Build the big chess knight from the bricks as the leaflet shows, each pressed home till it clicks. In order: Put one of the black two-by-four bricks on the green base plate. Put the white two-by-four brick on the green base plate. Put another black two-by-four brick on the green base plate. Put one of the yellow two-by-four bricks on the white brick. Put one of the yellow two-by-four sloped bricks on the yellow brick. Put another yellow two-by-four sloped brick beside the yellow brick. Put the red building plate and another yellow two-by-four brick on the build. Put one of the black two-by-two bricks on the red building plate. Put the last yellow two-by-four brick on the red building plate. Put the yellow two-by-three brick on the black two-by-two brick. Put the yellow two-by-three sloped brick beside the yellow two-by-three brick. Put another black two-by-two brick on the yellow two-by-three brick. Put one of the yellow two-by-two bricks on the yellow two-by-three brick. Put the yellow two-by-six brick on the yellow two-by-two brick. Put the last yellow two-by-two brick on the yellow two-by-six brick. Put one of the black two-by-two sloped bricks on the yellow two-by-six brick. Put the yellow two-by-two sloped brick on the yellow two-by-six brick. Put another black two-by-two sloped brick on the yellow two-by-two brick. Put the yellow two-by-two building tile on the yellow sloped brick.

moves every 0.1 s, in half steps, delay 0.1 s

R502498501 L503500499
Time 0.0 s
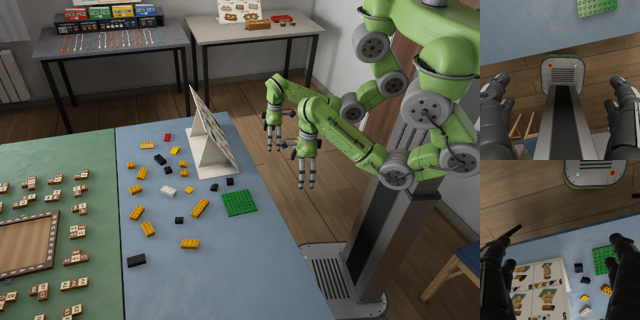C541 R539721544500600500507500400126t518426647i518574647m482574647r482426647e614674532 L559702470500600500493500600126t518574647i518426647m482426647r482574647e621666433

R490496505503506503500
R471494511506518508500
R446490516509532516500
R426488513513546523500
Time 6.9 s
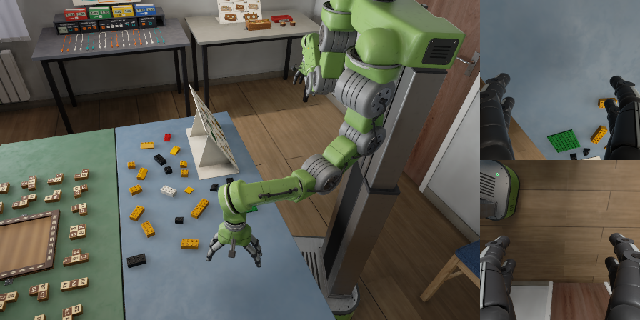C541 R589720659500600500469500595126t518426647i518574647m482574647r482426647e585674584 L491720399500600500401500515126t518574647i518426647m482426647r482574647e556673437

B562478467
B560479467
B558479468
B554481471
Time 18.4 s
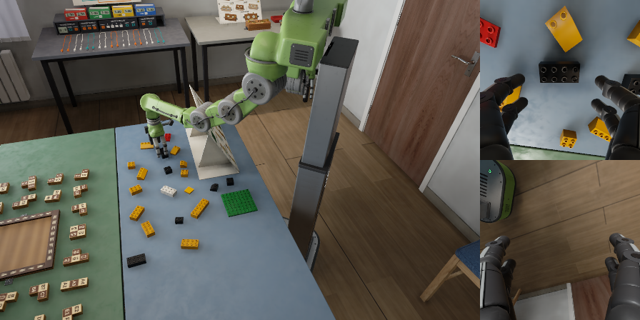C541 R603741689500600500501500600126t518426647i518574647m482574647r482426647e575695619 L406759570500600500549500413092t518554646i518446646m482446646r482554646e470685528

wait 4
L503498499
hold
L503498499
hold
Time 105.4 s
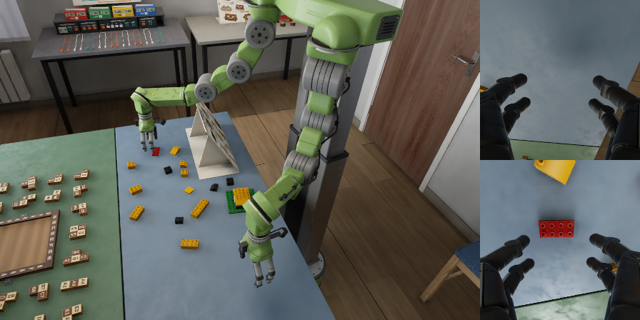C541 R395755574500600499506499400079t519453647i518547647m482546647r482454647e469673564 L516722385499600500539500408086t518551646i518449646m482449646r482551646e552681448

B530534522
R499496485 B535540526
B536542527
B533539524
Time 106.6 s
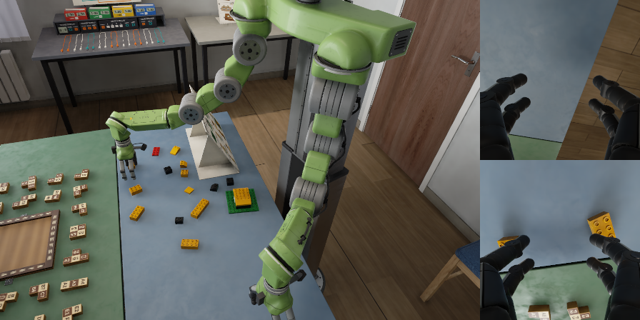C541 R383755525500600499517499401079t519453647i518547647m482546647r482454647e458673523 L523722350499600500549500413086t518551646i518449646m482449646r482551646e553681417

R502496494
hold
hold
hold
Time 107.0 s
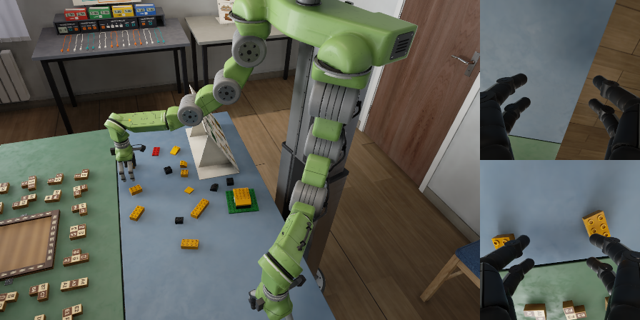C541 R383755524500600500517500401079t519453647i518547647m482546647r482454647e458674523 L523722349499600500549501413086t518551646i518449646m482449646r482551646e553681417

R508500482500488500500t500501500i500498500m500498500r500502500
R515500454500472500500t500507500i500495500m500495500r500505500
R527498427500454500500t500509500
R532498410500444500500t500504500i500495500m500495500r500505500
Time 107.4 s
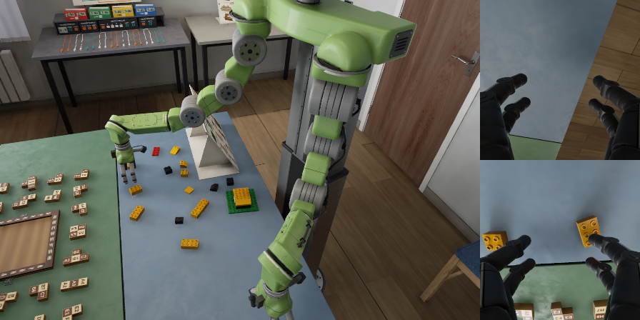C541 R385755516500600500535500406070t519458647i518544647m482543647r482457647e461675520 L523722349499600500549500413086t518551646i518449646m482449646r482551646e553681417

R537500401500438500500t500504500i500495500m500495500r500505500
R537500403500436500500t500501500i500498500m500499500r500501500
R537502403500436500500t500508499i500490499m500490499r500510499
R535504402498436499500t500501500i500498500m500498500r500501500
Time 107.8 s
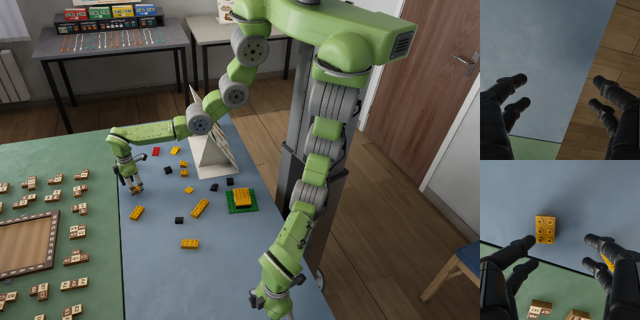C541 R393755495500600501572501431061t519462647i518539647m482539647r482462647e467678512 L523722349499600500549500413086t518551646i518449646m482449646r482551646e553681417

R533508408498440499500t500506499i500491499m500491499r500509499
R532510416498446499500t500497500i500502500m500503500r500497500
R525512437500458500500
R517510457500472500500
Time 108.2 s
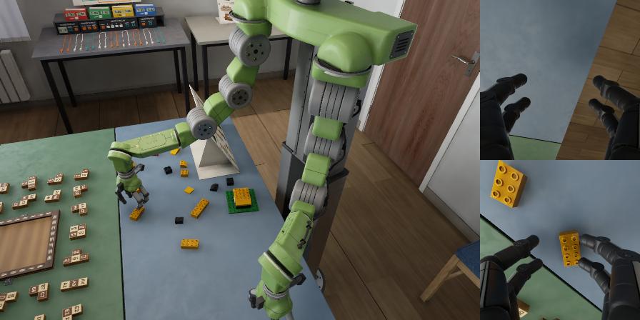C541 R399758478500600501593500464056t519463646i518536646m482536646r482464646e469678506 L523722349499600500549500413086t518551646i518449646m482449646r482551646e553681417

R509506480498486499500
hold
hold
hold
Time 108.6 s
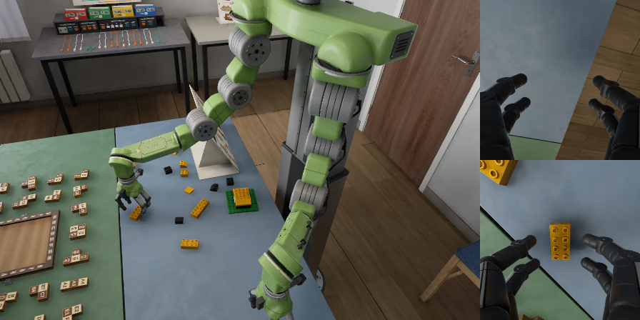C541 R400759475500600500595500470059t519462646i518537646m482538646r482462646e469678505 L523722349499600500549501413086t518551646i518449646m482449646r482551646e553681417

hold
hold
R503518499499500502500t500505500i500495500m500495500r500505500
R504536499499498502500t500511500i500489500m500489500r500511500
R506540500t500512500i500488500m500488500r500512500
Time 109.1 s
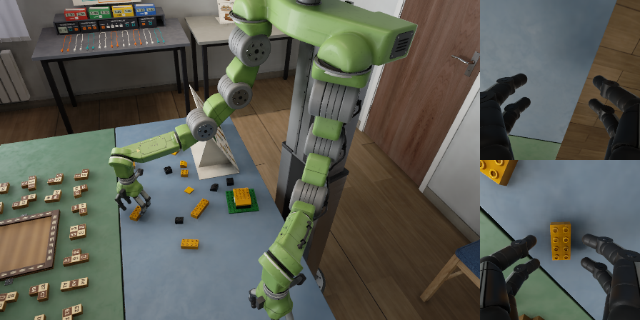C541 R400761475500600500595500470056t519464646i518536646m482536646r482464646e468678504 L523722349499600500549501413086t518551646i518449646m482449646r482551646e553681417

R502530501t500512500i500488500m500488500r500512500
Rt500502499i500496499m500496499r500504499
Rt500510497i500485496m500485496r500515496
Rt500503500i500497500m500497500r500503500
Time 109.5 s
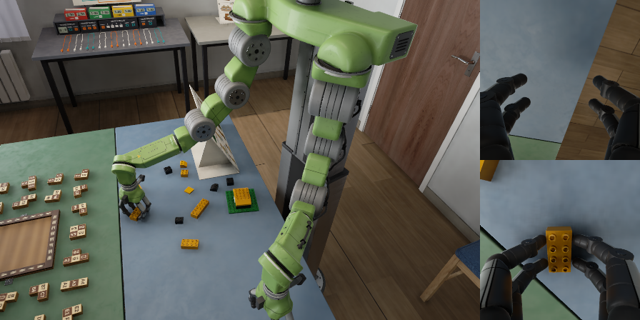C541 R400766475500600500595500470033t519475646i518524646m482524646r482476646e467678504 L523722349499600500549501413086t518551646i518449646m482449646r482551646e553681417

Rt500505500i500493499m500493499r500507499
Rt500513496i500481493m500481493r500520493
Rt500522491i500468485m500468485r500532485
Rt500522490m500468484r500532484
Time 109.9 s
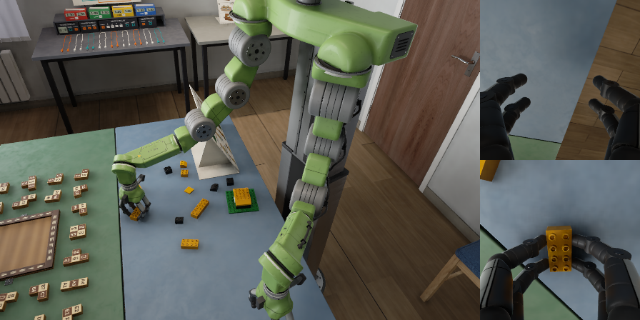C541 R400766475500600500595500470027t519478646i518521646m482521646r482479646e467678504 L523722349499600500549501413086t518551646i518449646m482449646r482551646e553681417

R501490504i500469485
R498480512m500469485
R491470533500496500500
R488466555500494500500
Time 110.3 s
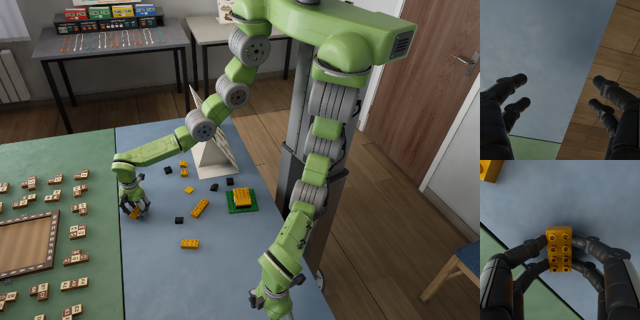C541 R399764476500600500596500470025t519479645i518520645m482521645r482479645e468678505 L523722349499600500549501413086t518551646i518449646m482449646r482551646e553681417

R480464584500492500500
R477468606500490500500
R477472619500488500500
R483480621503488499500
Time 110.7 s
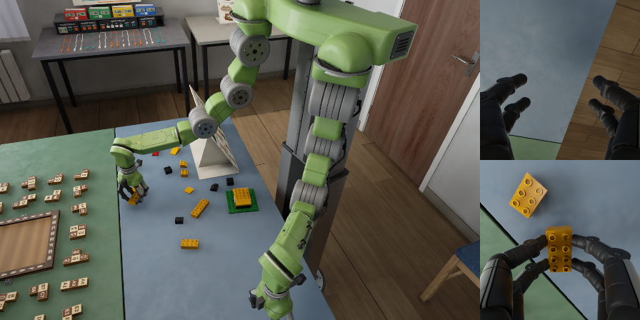C541 R395757495499600499597500477025t519479645i518520645m482521645r482480645e469679514 L523722349499600500549501413086t518551646i518449646m482449646r482551646e553681417

R487482622503488499500
R492486624502488501500
R497488623502486501500
R501490623502486501500
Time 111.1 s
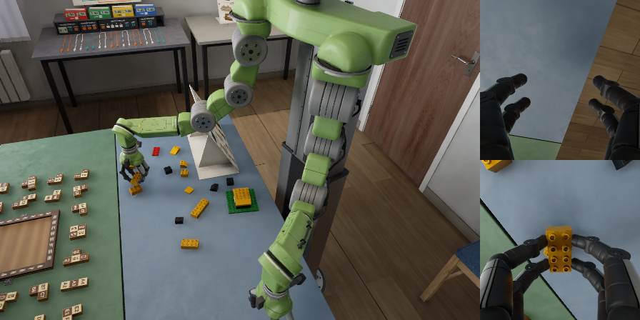C541 R392754520499600499599501486025t519479645i518520645m482521645r482480645e469678523 L523722349499600500549501413086t518551646i518449646m482449646r482551646e553681417

R507494625500488500500
R511496624500488500500
R516500623502488501500
R521504619503488499500
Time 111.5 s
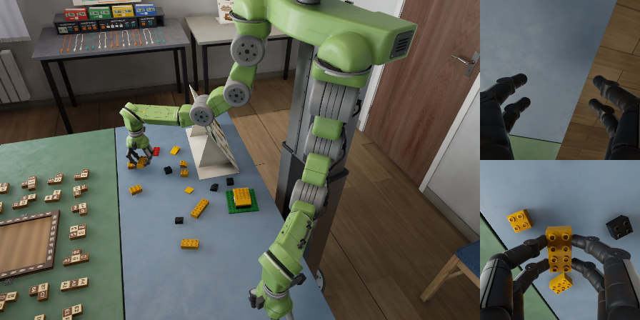C541 R394753546499600499600501495025t519479645i518520645m482521645r482480645e469677532 L523722349499600500549501413086t518551646i518449646m482449646r482551646e553681417

R525510614503488499500
R525514601502490501500
R521520575502492501500
R516522546
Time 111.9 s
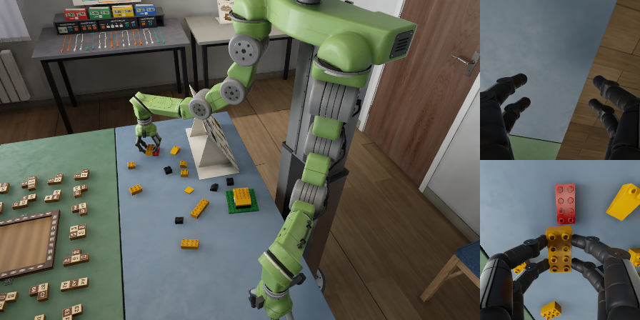C541 R399756568500600499600500503025t519479645i518520645m482521645r482480645e468676540 L523722349499600500549501413086t518551646i518449646m482449646r482551646e553681417

R508514522502498501500
hold
hold
hold
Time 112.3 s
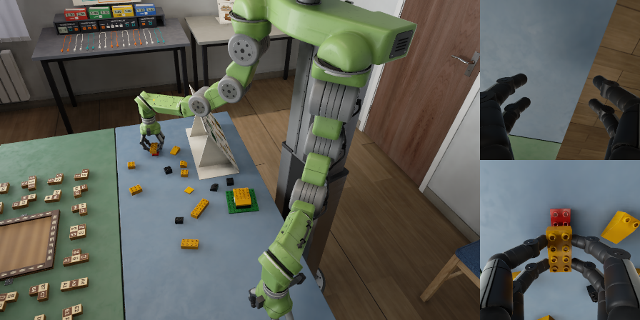C541 R400758572500600500600500505025t519479645i518520645m482521645r482480645e468676541 L523722349499600500549500413086t518551646i518449646m482449646r482551646e553681417

hold
hold
hold
R501496498
hold
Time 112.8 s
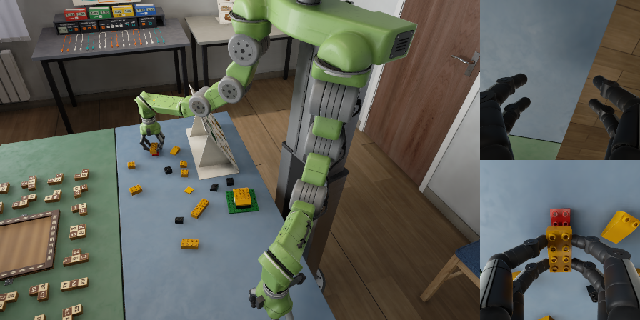C541 R400758572500600500600500505025t519479645i518520645m482521645r482480645e468676541 L523722349499600500549500413086t518551646i518449646m482449646r482551646e553681417

hold
hold
R503502509
R504506520500502500500
R504512525
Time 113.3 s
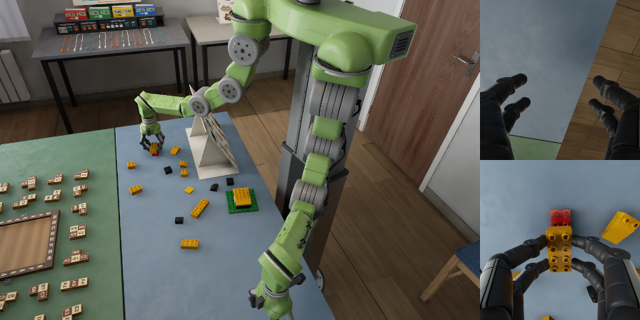C541 R400759574500600500600500504025t519479645i518520645m482521645r482480645e467675542 L523722349499600500549500413086t518551646i518449646m482449646r482551646e553681417

R503516522
R501518515
R502520507
R504518501
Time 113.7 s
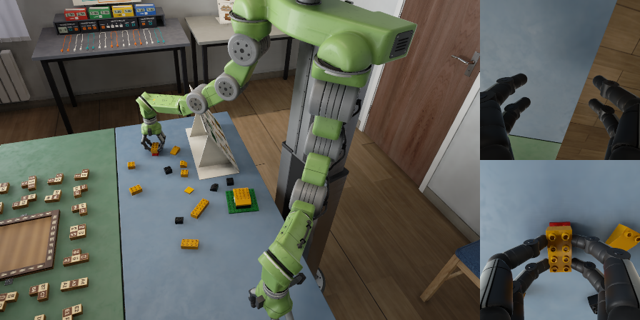C541 R400763577500600500600500504025t519479645i518520645m482521645r482480645e465674545 L523722349499600500549500413086t518551646i518449646m482449646r482551646e553681417

R502510501
hold
hold
hold
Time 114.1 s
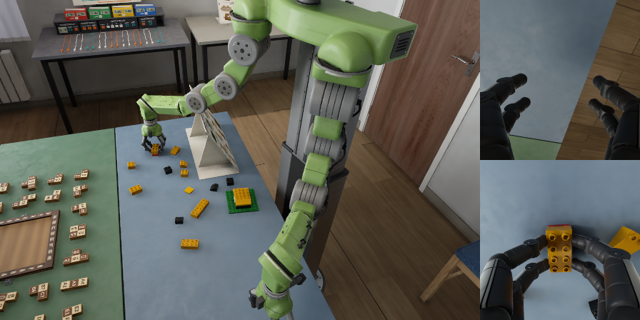C541 R400764577500600500600500504025t519479645i518520645m482521645r482480645e464674545 L523722349499600500549501413086t518551646i518449646m482449646r482551646e553681417

R504512499
R504520499
R507530498
R507538498
R507538498
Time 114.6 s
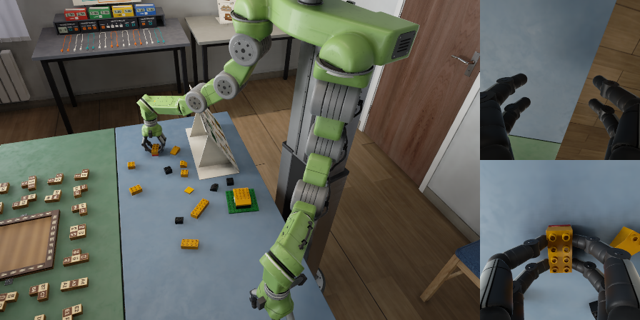C541 R400765577499600501600501504025t519479645i518520645m482521645r482480645e463673546 L524723348499600500549501413086t518551646i518449646m482449646r482551646e553681417

hold
hold
R503512486497504497500
R497488472499508497500
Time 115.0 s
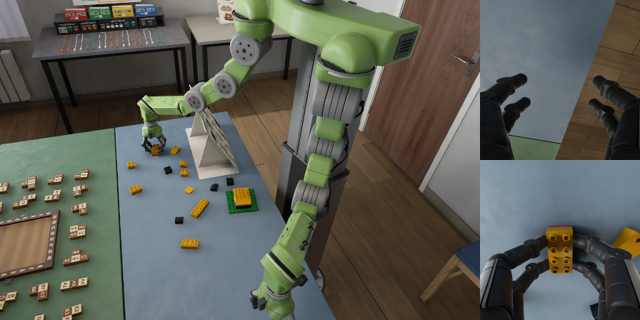C541 R400765577499600501600501503025t519480645i518521645m482521644r482480644e463674545 L524723348499600500549501413086t518551646i518449646m482449646r482551646e553681417

R486452455498514499500
R477414444500518500500
R477394437500520500500
R480392434500520500500
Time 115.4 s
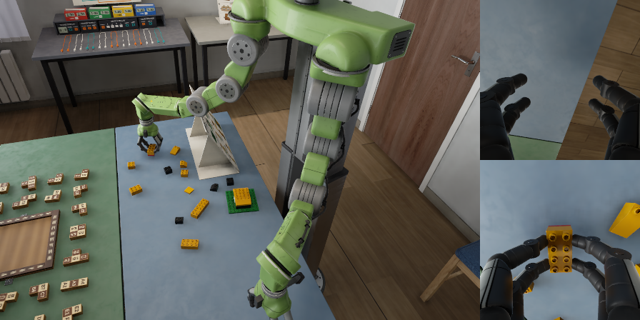C541 R396755568500600501600500493025t519480645i518521645m482521645r482480645e467675539 L522722349500600500549500413086t518551646i518449646m482449646r482551646e553681417

R477394435498520499500
R475398437498520499500
R472398438498520499500
R472398438499520497500
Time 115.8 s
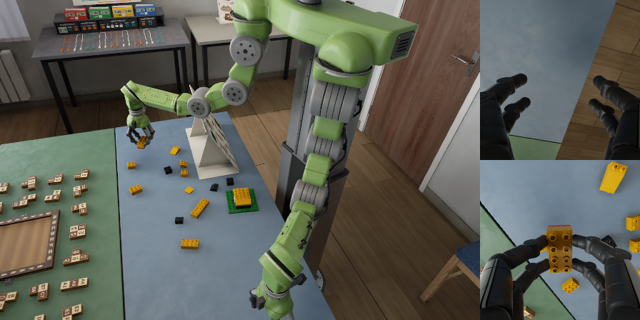C541 R391733554499600501598501479025t519480645i518521645m482521645r482480645e466671534 L523722349499600500549501413086t518551646i518449646m482449646r482551646e553681417

R472396438499522497500
R474394434498522499500
R474396432498520499500
R475398435498520499500
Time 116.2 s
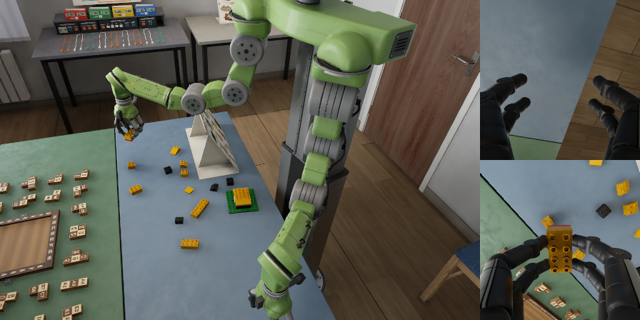C541 R385713542499600500593501464025t519480645i518521645m482521645r482480645e460663529 L523722349499600500549500413086t518551646i518449646m482449646r482551646e553681417

R476402439499520497500
R479412444499518497500
R481434456498514499500
R488456466500510500500
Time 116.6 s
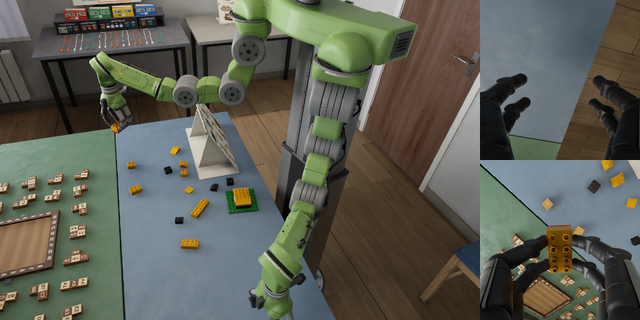C541 R380694529500600500588500452025t519480645i518521645m482521645r482480645e453652525 L523722349499600500549500413086t518551646i518449646m482449646r482551646e553681417

R495478484500506500500
R500490494
hold
hold
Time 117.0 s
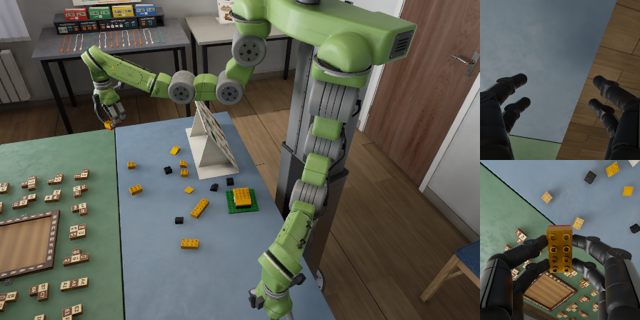C541 R378690526500600500586500449025t519480645i518521645m482521645r482480645e452650524 L523722349499600500549500413086t518551646i518449646m482449646r482551646e553681417

hold
hold
hold
R504500501
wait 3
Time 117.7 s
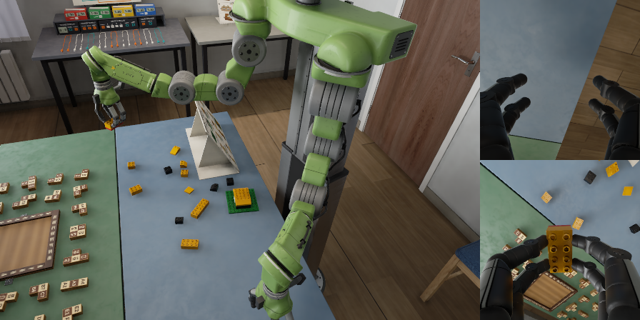C541 R378690526500600500586500449025t519480645i518521645m482521645r482480645e452651524 L523722349499600500549500413086t518551646i518449646m482449646r482551646e553681417

B497499496
R502498501 B489494483
B478488465
B467483448
B459480438
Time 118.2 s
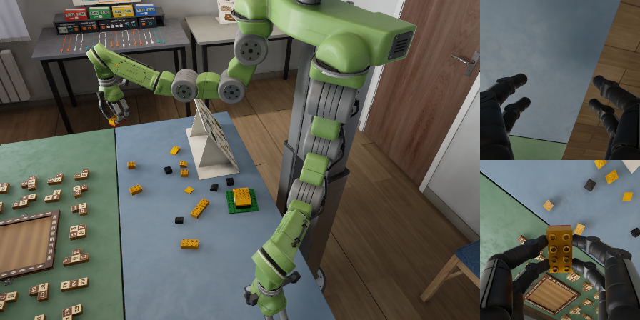C541 R384690541500600501583500444025t519480645i518521645m482521645r482480645e460651541 L517723355500600501543501410086t518551646i518449646m482449646r482551646e552681425

B457479434
B459479437
B466482447
B476488463
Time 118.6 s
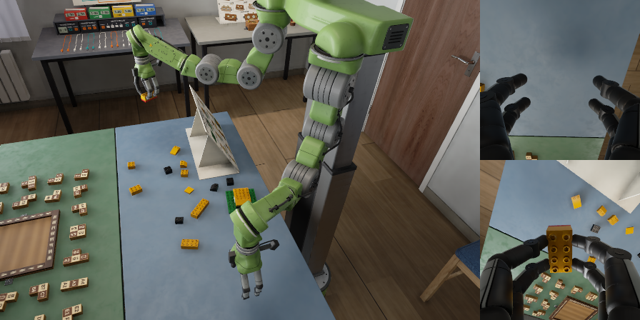C541 R408690591500600499571500429025t519480645i518521645m482521645r482480645e480651572 L505721384499600500526500403086t518551646i518449646m482449646r482551646e550681442

B488495481
hold
hold
hold
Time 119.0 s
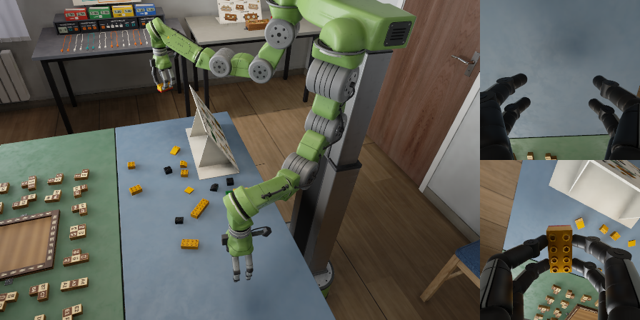C541 R416690600500600500567500426025t519480645i518521645m482521645r482480645e485651577 L502722388499600500521501402086t518551646i518449646m482449646r482551646e550681444

hold
hold
hold
hold
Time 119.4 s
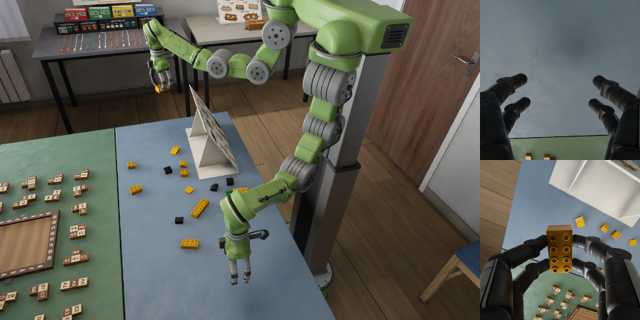C541 R415690601500600500567500426025t519480645i518521645m482521645r482480645e485651577 L501722389499600500521500402086t518551646i518449646m482449646r482551646e550681445

hold
hold
hold
R503502473500496500500
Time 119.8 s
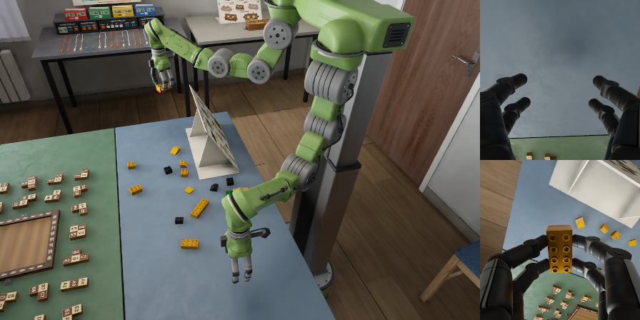C541 R415690600500600500567500426025t519480645i518521645m482521645r482480645e485651577 L501722389500600500521501402086t518551646i518449646m482449646r482551646e550681445

R508506446500492500500e512502470 Le500502500
R512512409500486500500e522502455 Le498504499
R514514382500482500500e523510444
R519520369500478500500e526520441
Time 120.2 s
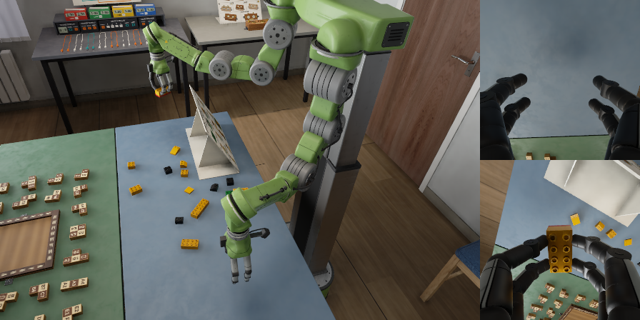C541 R416692587500600500573500431025t519480645i518521645m482521645r482480645e489652568 L501722389499600500521500402086t518551646i518449646m482449646r482551646e550681445

R522522370500478500500e527524446
R530524373498478499500e530526449
R537526377498478499500e533526452
R546526381498478499500e538526456
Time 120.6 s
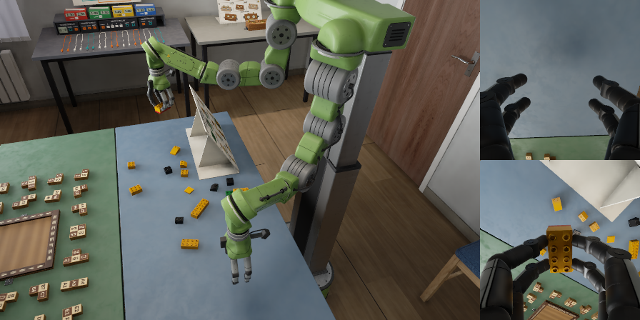C541 R421697560500600501582501443025t519480645i518521645m482521645r482480645e496658557 L501723388500600500521500402086t518551646i518449646m482449646r482551646e550682444

R554528383498476499500e541528459
R561530388498476499500e546526465
R568532392498476499500
R576534399498476499500
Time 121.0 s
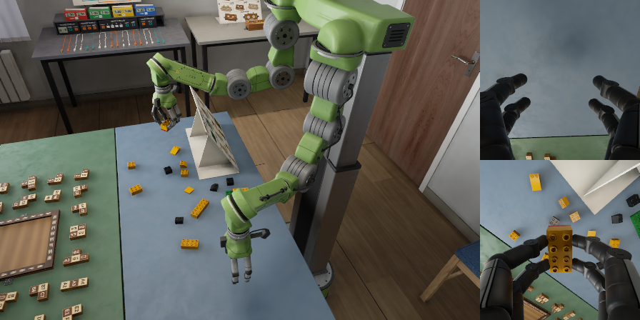C541 R432703536499600501591501458025t519480645i518521645m482521645r482480645e506663550 L501722388499600500521501402086t518551646i518449646m482449646r482551646e550682444

R582536405499476497500
R589538412499476497500
R595540418498476499500
R601542426498476499500
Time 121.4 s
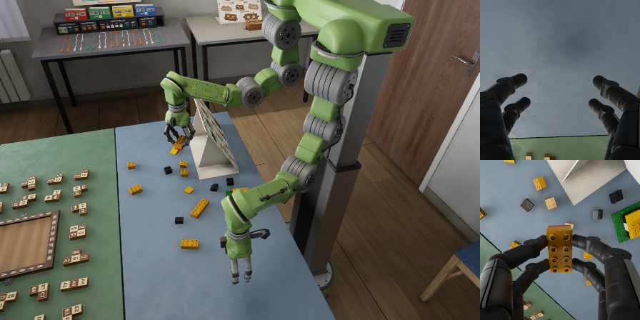C541 R449711516500600501597501475025t519480645i518521645m482521645r482480645e518670547 L501722388500600500521501402086t518551646i518449646m482449646r482551646e550682444

R604544434499476497500
R609546439499476497500
R611548446498478499500
R613552453498480499500
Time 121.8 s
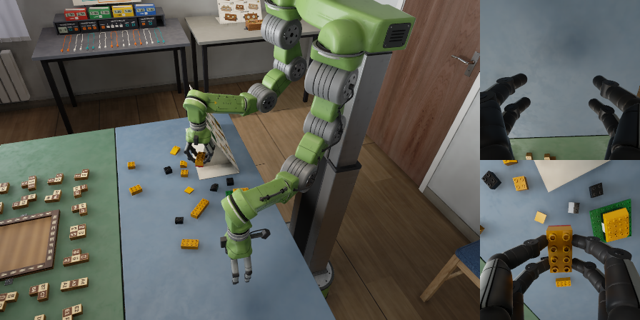C541 R470720502500600501600500491025t519480645i518521645m482521645r482480645e530676549 L501722388499600500521501402086t518551646i518449646m482449646r482551646e550682444

R613554460499480497500
R613560466499480497500
R609566471499482497500
R597574480498486499500
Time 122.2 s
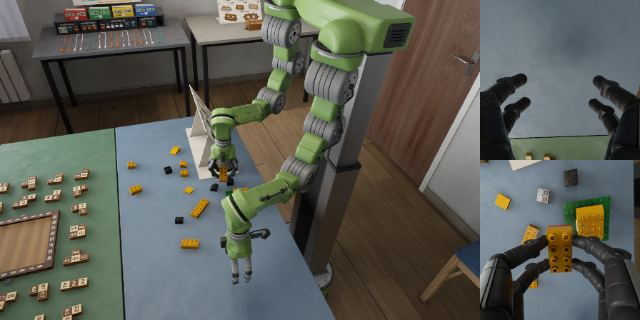C541 R494732493500600501600500506025t519480645i518521645m482521645r482480645e538682555 L501722388499600500521501402086t518551646i518449646m482449646r482551646e550682444

R579576484498488499500
R551568492
R527554496496496499500
R511532499
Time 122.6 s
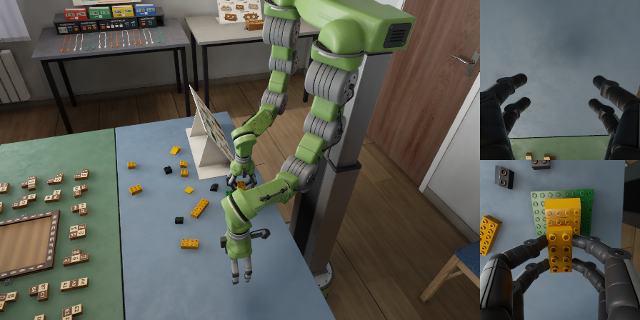C541 R508747490500600501599500513025t519480645i518521645m482521645r482480645e541685559 L501722388499600500521501402086t518551646i518449646m482449646r482551646e550682444

hold
hold
hold
hold
